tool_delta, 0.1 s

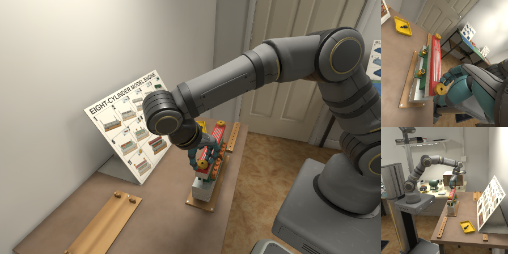R 28 352 372, 0 100 0, 81 0 58, 32, tips 11 17 105, 20 61 105, 5 62 105. Base. Camera 521, -1 54 84, 100 1 0

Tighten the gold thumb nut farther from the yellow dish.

R500500500500500500508t501495500i500504500m500502500 B500500500
